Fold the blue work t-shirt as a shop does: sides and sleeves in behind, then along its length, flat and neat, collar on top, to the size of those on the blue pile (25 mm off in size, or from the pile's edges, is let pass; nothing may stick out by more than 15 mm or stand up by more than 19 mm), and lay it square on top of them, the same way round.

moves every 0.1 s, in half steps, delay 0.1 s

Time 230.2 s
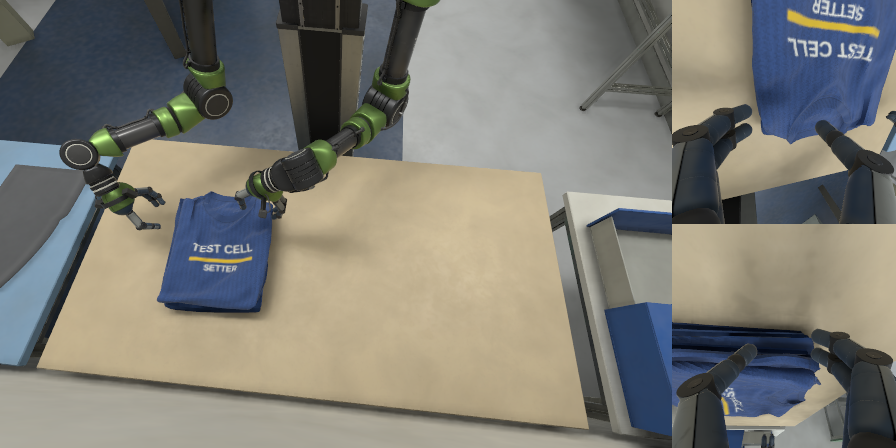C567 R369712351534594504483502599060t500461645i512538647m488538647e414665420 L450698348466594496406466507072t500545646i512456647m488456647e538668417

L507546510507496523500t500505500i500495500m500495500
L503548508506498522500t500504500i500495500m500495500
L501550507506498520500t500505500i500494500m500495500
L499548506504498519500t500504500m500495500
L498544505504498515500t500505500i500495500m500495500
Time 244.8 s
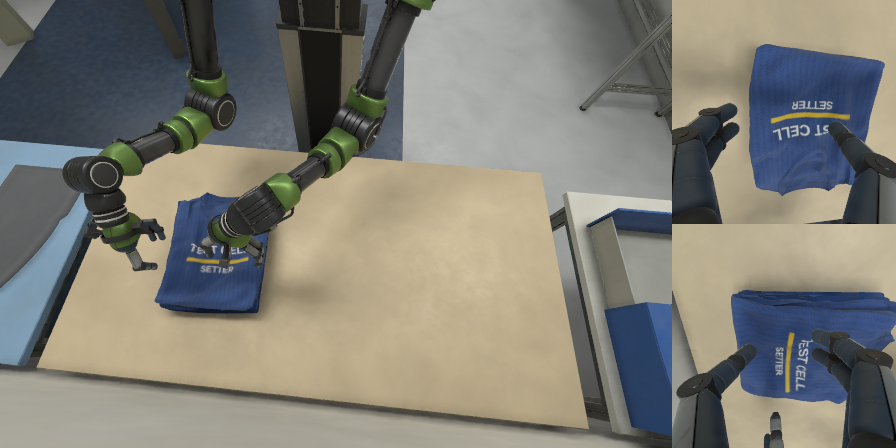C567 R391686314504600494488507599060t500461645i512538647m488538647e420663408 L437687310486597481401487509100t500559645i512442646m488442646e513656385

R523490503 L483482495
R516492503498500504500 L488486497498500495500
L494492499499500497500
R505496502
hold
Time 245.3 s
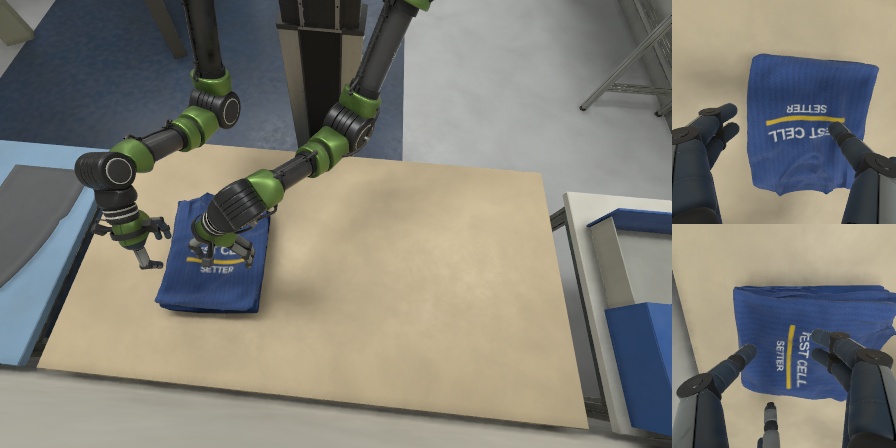C567 R394684314501600493488507599060t500461645i512538647m488538647e422664409 L434684309491597480401493509100t500559645i512442646m488442646e510654383

hold
R503498503 L503498503
R503500508 L503500508
R502500516502498501500 L502500514
R503502523 L504500521501500498500
R501502531502496501500 L502500529
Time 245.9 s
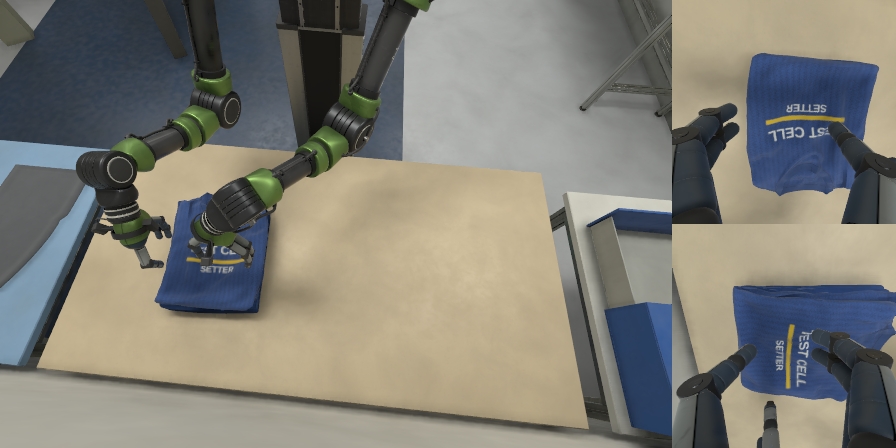C567 R394685315501600493488507599060t500461645i512538647m488538647e422664410 L434685310491597480401493509100t500559645i512442646m488442646e510654384

R502504540 L503500537
R500504548502496501500 L502500545501500498500
R501506553502494501500 L502500549
R502506555502494501500 L501500551503500497500
R501506557502494501500 L503502552
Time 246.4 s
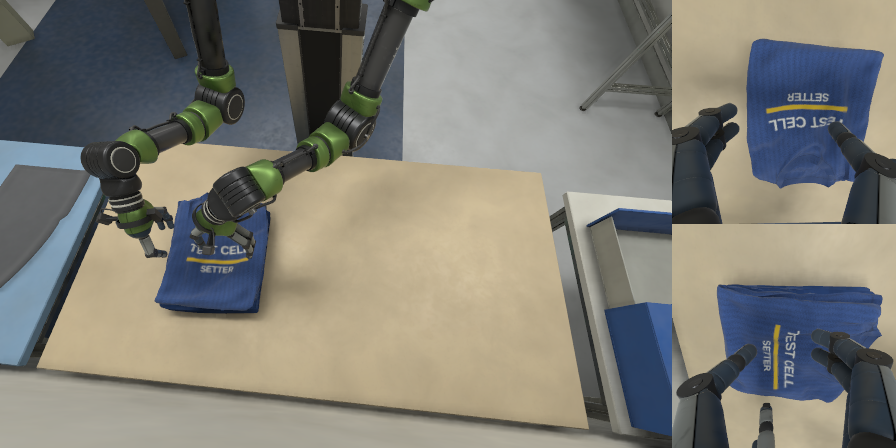C567 R394686323501600494485506599060t500461645i512538647m488538647e424666417 L434685317492598480401494509100t500559645i512442646m488442646e512657389

R500506559502494501500 L502502554503500497500
R501506557502494501500 L502502554
R502506555502494501500 L502502549
R501506551502494501500 L502500545501500498500
R503504543502494501500 L503500538
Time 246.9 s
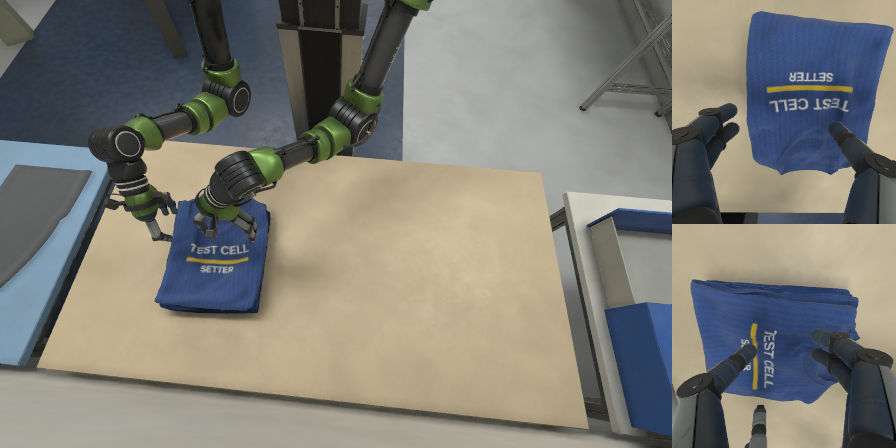C567 R394687334501600495481505598060t500461645i512538647m488538647e427667425 L434686327494598482401495509100t500559645i512442646m488442646e514659394

R502502536 L503500532501500498500
R501502527 L502500525
R501502518502498501500 L503500517
R502500510 L502498510
hold
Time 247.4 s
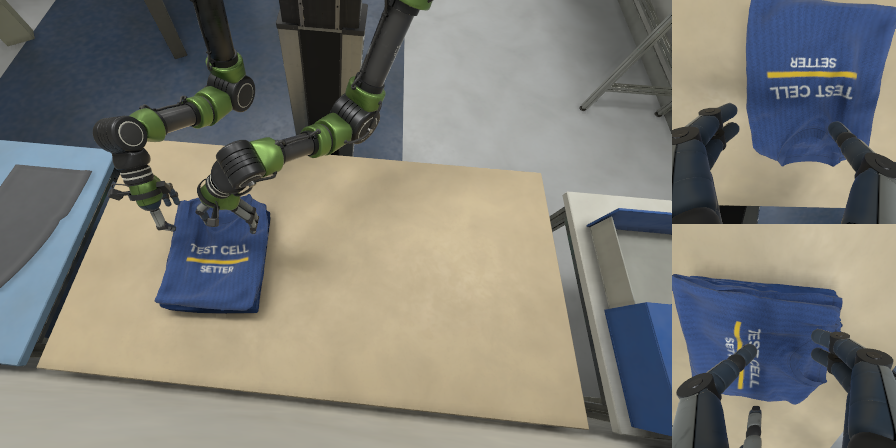C567 R394688340500600496478504598060t500461645i512538647m488538647e429668428 L434686332495598482400496509100t500559645i512442646m488442646e515660396

hold
hold
R502500505
R501502507501500503500
R501506512499500508500
R502512514499500513500
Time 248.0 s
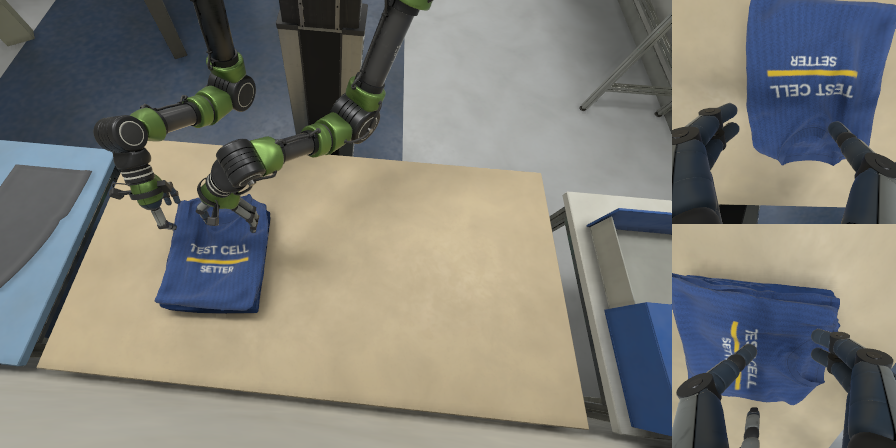C567 R394689341499600497478503597060t500461645i512538647m488538647e429668429 L434686332495598482400496509100t500559645i512442646m488442646e515660396

R503518519498500519500
R504526521499500522500
R502534525499500526500
R500540524498500530500
R500546524497500531500
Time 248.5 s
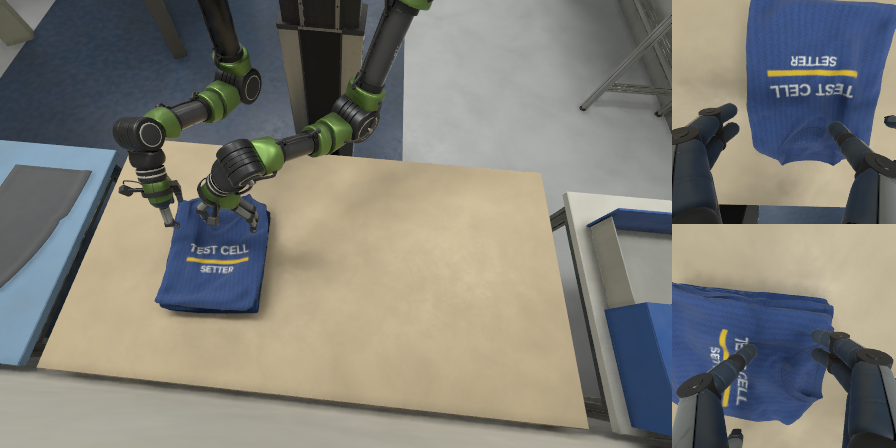C567 R393694345485599496478500597060t500461645i512538647m488538647e433668438 L434686332495598482400496509100t500559645i512442646m488442646e515660396

R500550520497500531500
R500552515497502531500
R500550511498500530500
R497548507499500522500
R498546505499500513500
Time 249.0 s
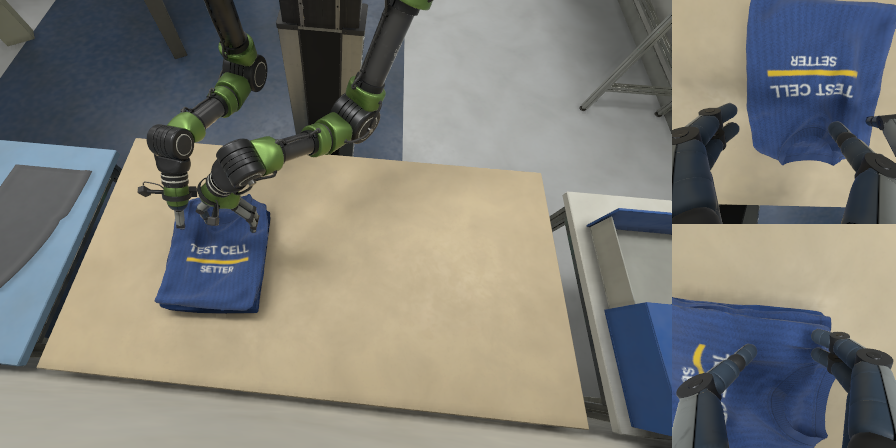C567 R392704347465594495478497598060t500461645i512538647m488538647e437667447 L434686332495598482400496509100t500559645i512442646m488442646e515660396

R497542503
R498538504
R499532502
R499526502
R499518502
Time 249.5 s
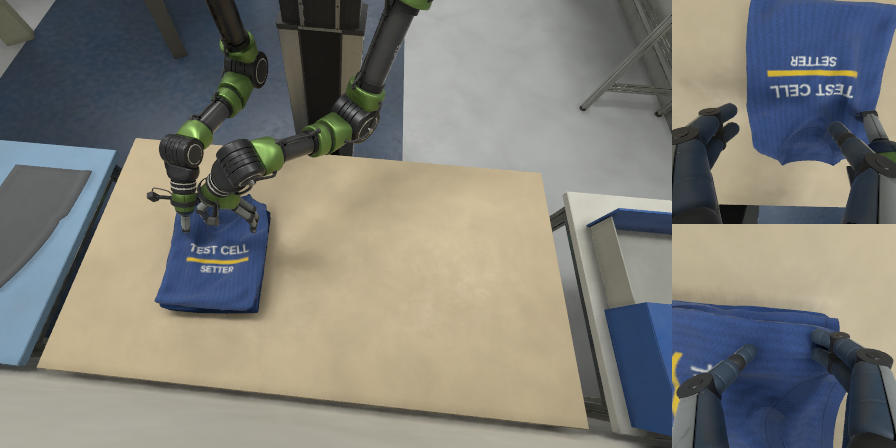C567 R392712348463593495479497598060t500461645i512538647m488538647e437667449 L434686332495598482400496509100t500559645i512442646m488442646e515660396

R499512502
R499506502
R497502501500498500500
R495500502498496499500
R494500504498494499500
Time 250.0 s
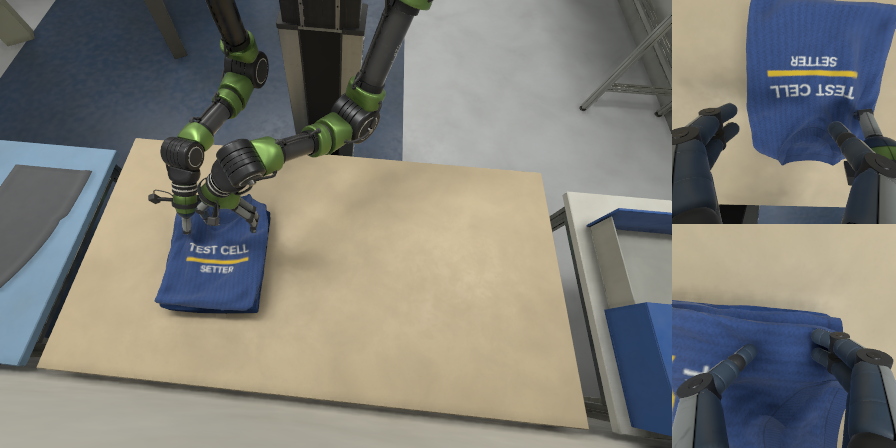C567 R391714348463593494478497597060t500461645i512538647m488538647e437667449 L434686332495598482400496509100t500559645i512442646m488442646e515660396

R491500505498492499500
R491500505497492501500
R489498506497490501500
R489498504497490501500
R491498505
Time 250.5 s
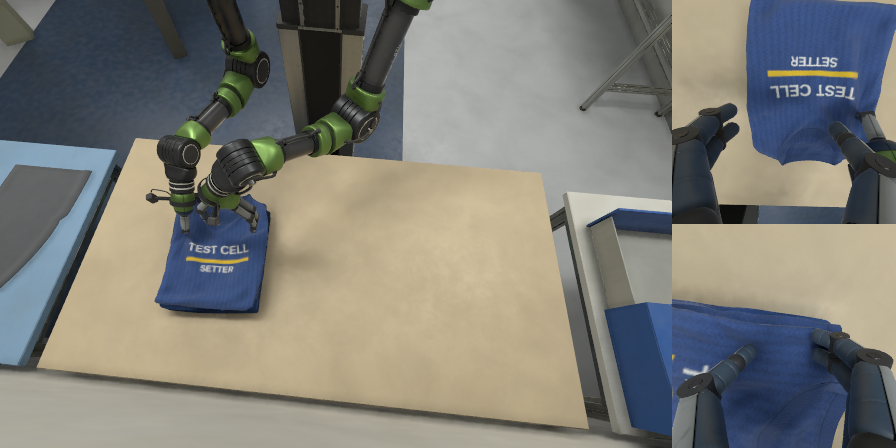C567 R389714348464593491472499596060t500461645i512538647m488538647e438666449 L434686332495598482400496509100t500559645i512442646m488442646e515660396

R494498504500494500500
R497496503
R497492501
R497484501
R497474501
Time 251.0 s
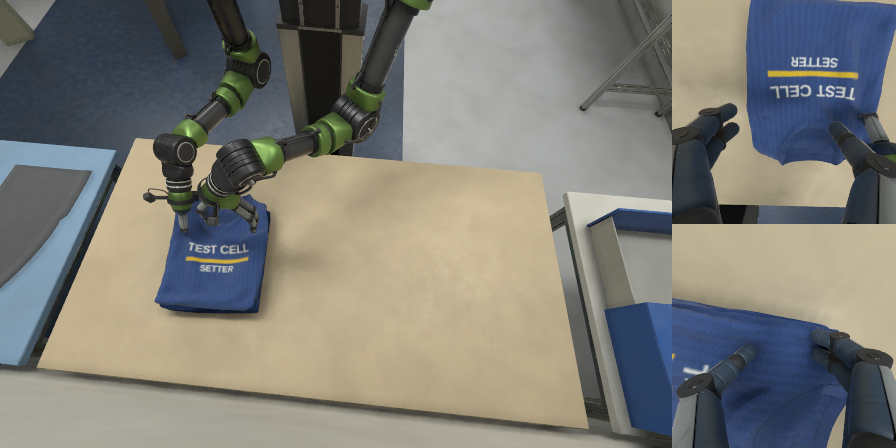C567 R388713348464593490470499595060t500461645i512538647m488538647e439667449 L434686332495598482400496509100t500559645i512442646m488442646e515660396

R499464502499502497500
R499458502501502494500
R501454503503502488500
R505452504505504483500
R508452506504504480500
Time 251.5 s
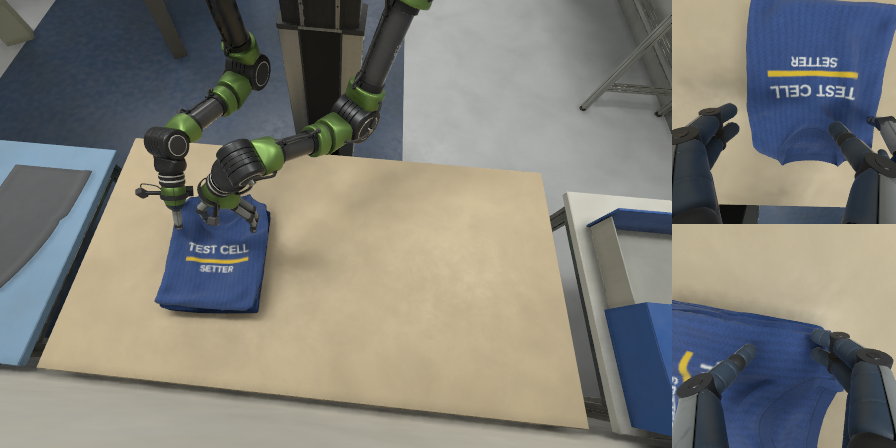C567 R387705349469595491471499596060t500461645i512538647m488538647e438667446 L434686332495598482400496509100t500559645i512442646m488442646e515660396

R512454508505506478500
R516458509505504478500
R517464510506504481500
R517470510505504485500
R516476507504504486500
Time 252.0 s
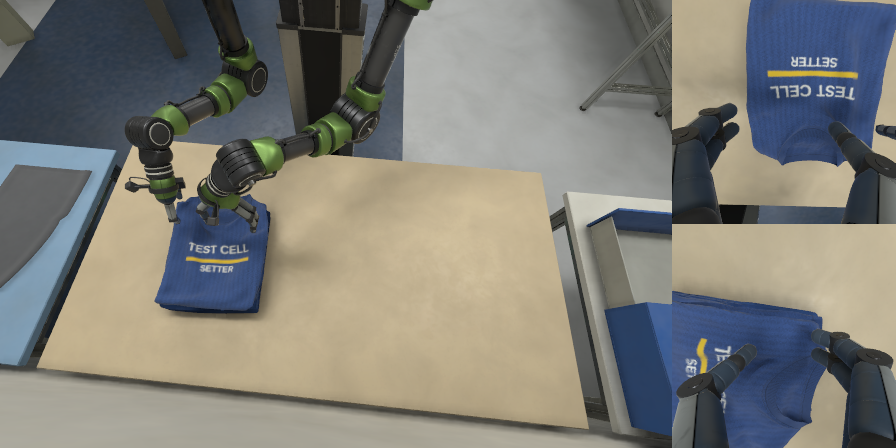C567 R390698350482598495474500596060t500461645i512538647m488538647e436667442 L434686332495598482400496509100t500559645i512442646m488442646e515660396

R513484506502502490500
R509488504
R507494503502500496500
hold
hold
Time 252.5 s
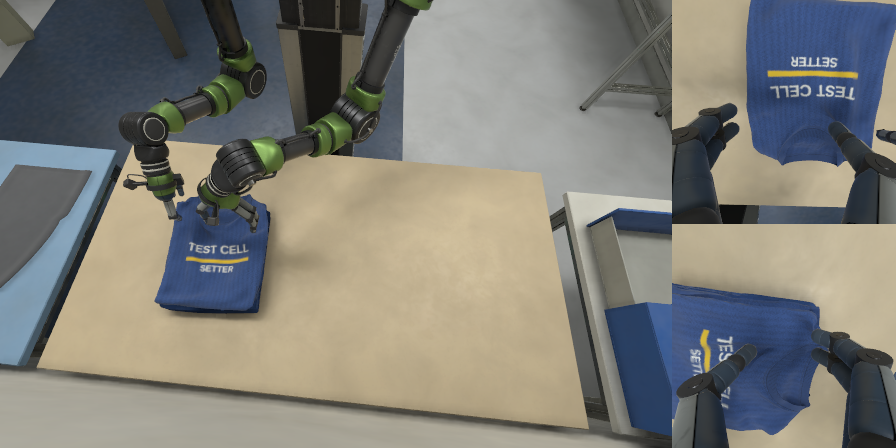C567 R392696351487599497475500597060t500461645i512538647m488538647e436668441 L434686332495598482400496509100t500559645i512442646m488442646e515660396

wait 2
R500496500t500498500i500502500m500502500 L504498502t500501500i500499500m500499500
R496496498498502499500t500496500i500504500m500504500 L508498501502500501500t500503500i500498500m500497500
R491492496499502497500t500496500i500505500m500505500 L515498500501500503500i500498500
R485490494500502496500t500497500 L520496500t500503500i500497500m500497500
R478488490501504494500t500496500i500504500m500504500 L529494500500500504500t500503500i500497500m500497500
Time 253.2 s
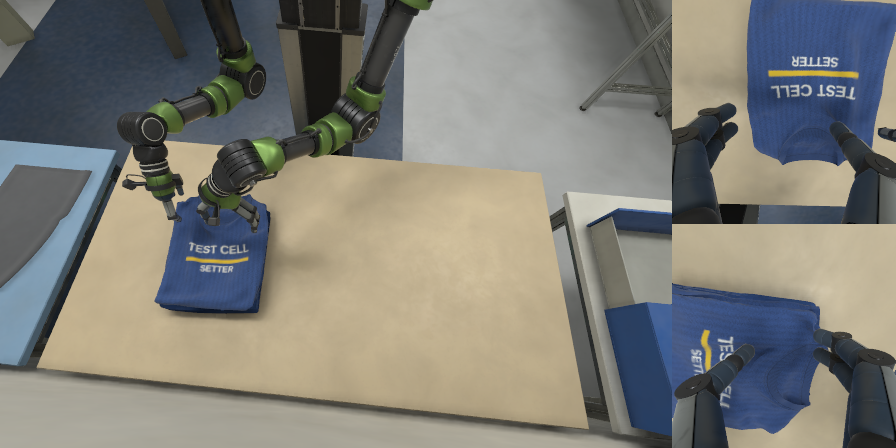C567 R391695350488599497475500597067t500457645i512541647m488541647e435668439 L435686332494598483400496509104t500561645i512440647m488440647e516661396

R473486488499504493500t500496500i500504500m500504500 L536492498501500507500t500503500i500496500m500496500
R467484485500506491500t500495500i500505500m500505500 L543494497502500510500t500503500
R462480483500506491500 L548492495501500512500t500503500i500497500m500497500
R458478481500506491500t500495500i500505500m500505500 L550492496501500512500t500503500i500497500m500497500
R458478481500506489500 L550490496501500512500t500503500i500496500m500496500
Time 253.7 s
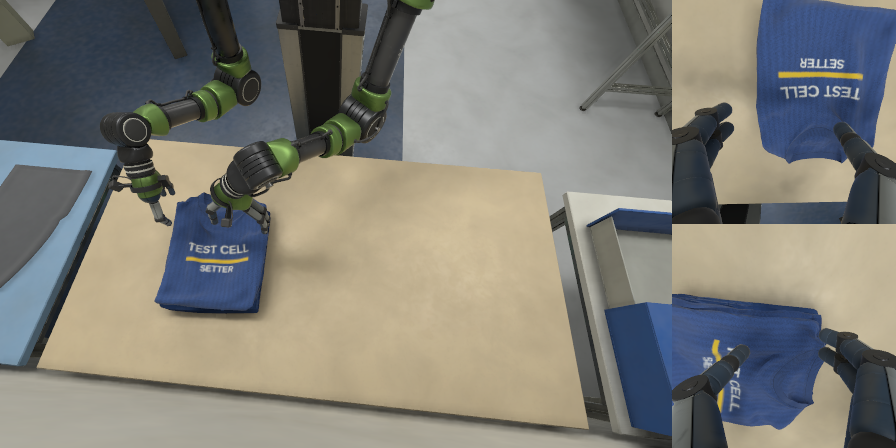C567 R385693347493600497479502598078t500452645i512547647m488547647e430668432 L442684331489598484401490509114t500566645i512435647m488435647e521663399

R456480481500506489500t500495500i500505500m500505500 L550490496502500510500t500503500
R459480480500506489500i500504500 L550492496500502509500t500503500i500497500m500497500
R460480482500506491500t500495500i500505500m500505500 L549492498500500509500t500503500i500498500m500498500
R463482484500506491500i500504500m500504500 L545492498500500509500t500503500i500497500m500497500
R469484486499504493500t500495500i500505500m500505500 L538492497501500507500t500503500
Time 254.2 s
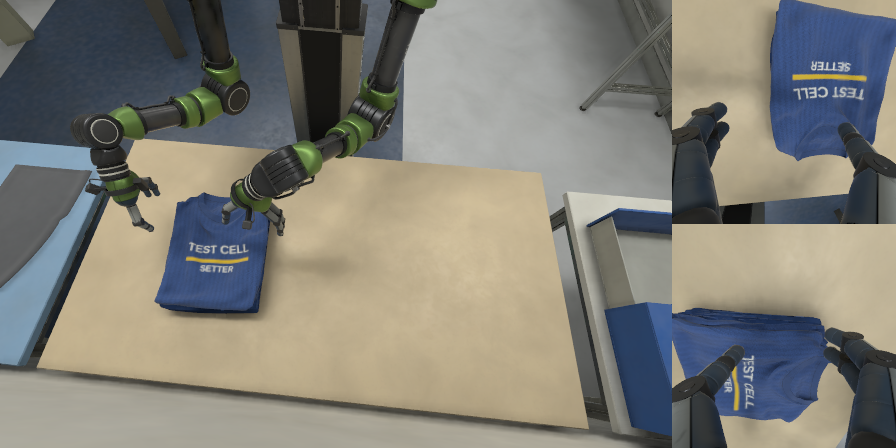C567 R377689343500600497483503598091t500445646i512554647m488553647e423667423 L452683330482597484402483509124t500571645i512430646m488430646e527665402

R474486489499504493500t500496500i500504500m500504500 L531494499501500507500t500503500i500497500m500497500
R484490493t500495500i500505500m500505500 L524496500t500503500
R489492495t500497500 L517496501i500498500m500498500
L511498500
hold
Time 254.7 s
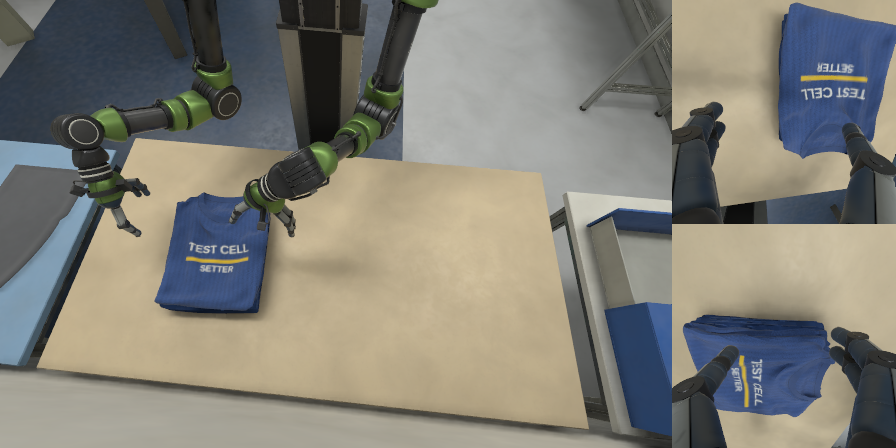C567 R372687341504600497485504599103t500439646i512560647m488560647e419666420 L457682330478597485403480509126t500575645i512426646m488426646e530665403

hold
hold
R499494502t500495500i500505500m500505500 L505496502
R498490504t500487500i500513500m500513500 L509494504
R494482508t500489500i500510500m500510500 L519488506
R492476512t500491500i500508500m500508500 L527484508
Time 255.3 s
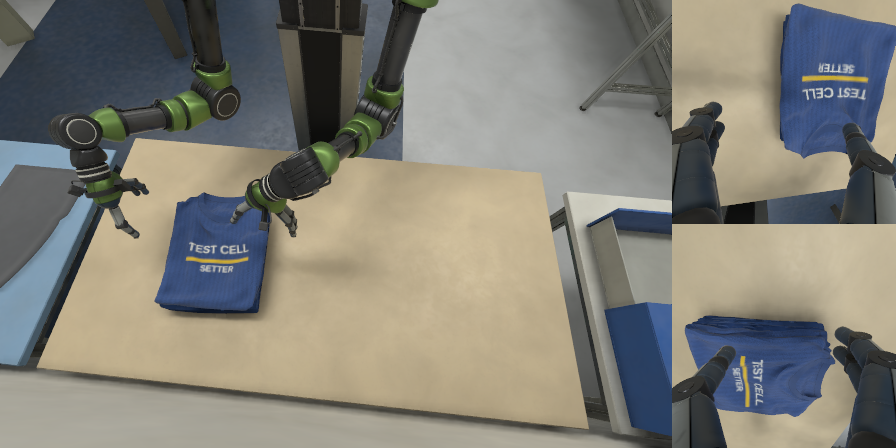C567 R372686341504600497485504599121t500430646i512569647m488569647e419666420 L457682330479597485403480509126t500576645i512426646m488426646e530665403

R491468516i500503500m500503500 L537478510
R487462518 L543474511
R487458520 L547470512
R484456521 L547470512
R485456520 L549470513
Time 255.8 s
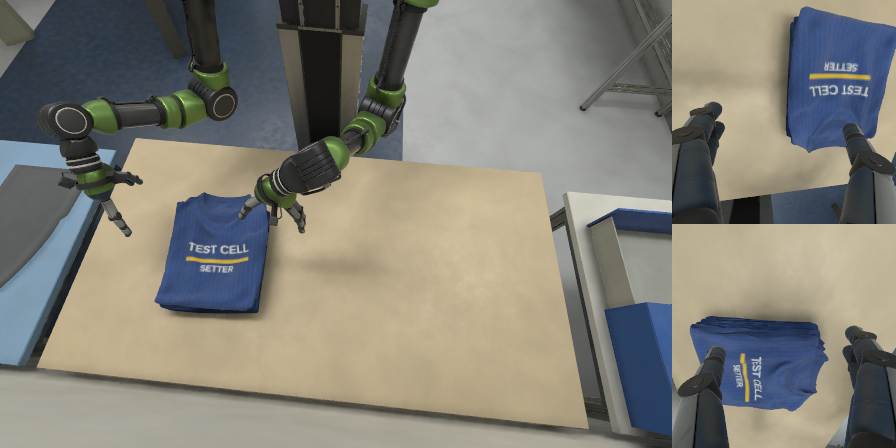C567 R369680344504600496485504599126t500424646i512574647m488574647e417665418 L465677331478596485403480509126t500576645i512426646m488426646e533666405

R485456520 L547470512
R486460518 L545472511
R488466517 L539476511
R492472514 L531482509
R493480510 L521486507
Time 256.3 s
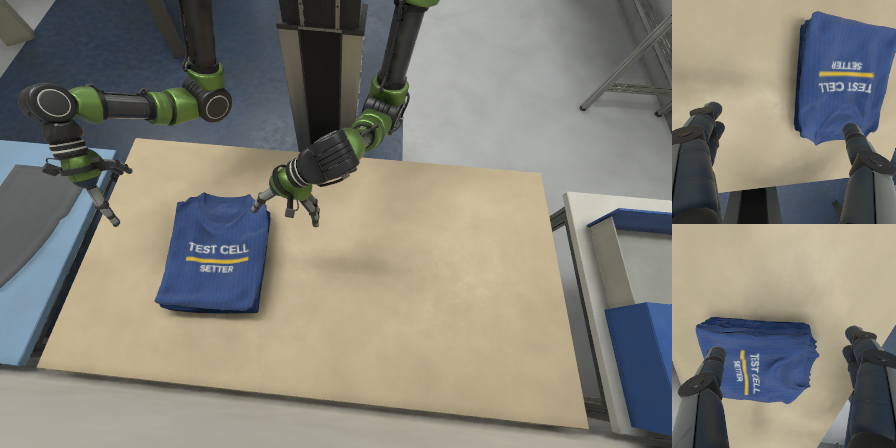C567 R366672347504600496485504599126t500424646i512574647m488574647e413664417 L473672333478596485403479509126t500576645i512426646m488426646e535666407

L514492504
hold
hold
hold
hold
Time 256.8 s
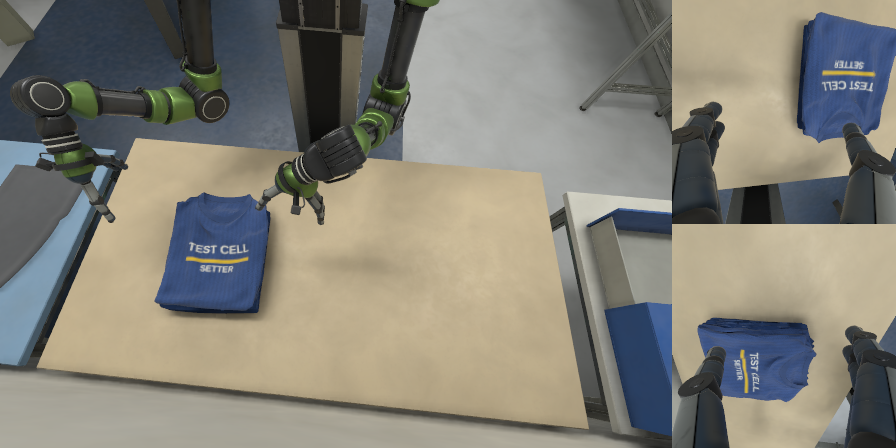C567 R365671348504600497485504599126t500424646i512574647m488574647e412664416 L475671333478597485403480509126t500576645i512426646m488426646e535666407

hold
hold
hold
hold
hold
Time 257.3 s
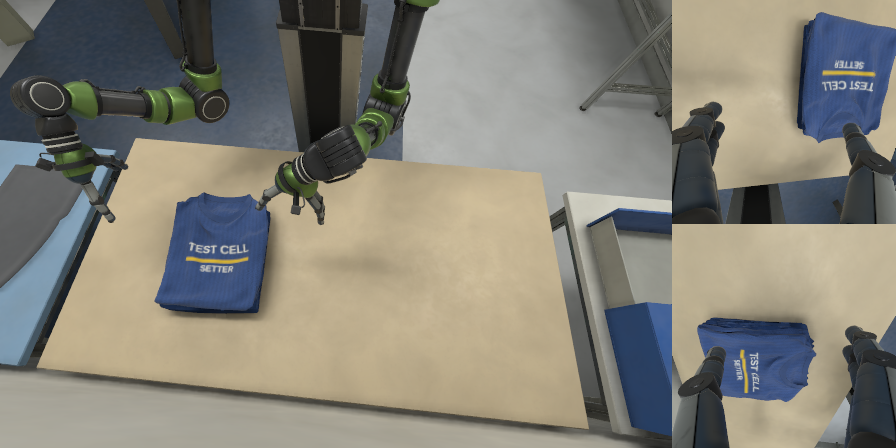C567 R365671348504600497485504599126t500424646i512574647m488574647e412664416 L475671333479597485402480509126t500576645i512426646m488426646e535666407

hold
hold
hold
hold
hold
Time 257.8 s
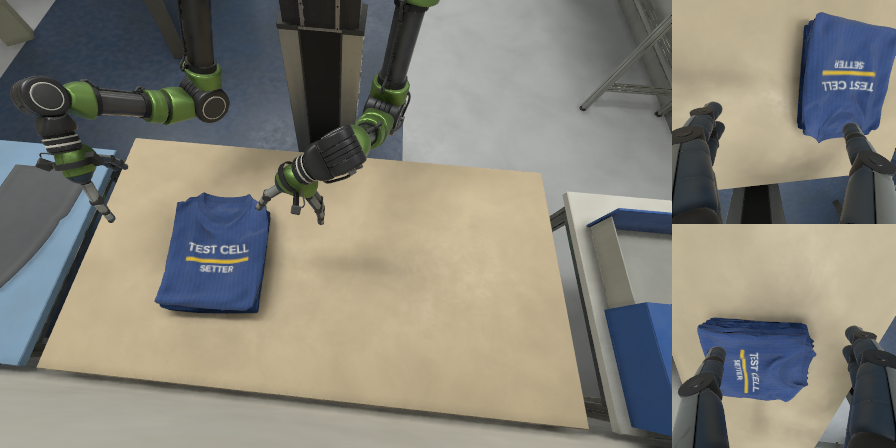C567 R365671348504600497485504599126t500424646i512574647m488574647e412664416 L475671333479597485402480509126t500576645i512426646m488426646e535666407

done
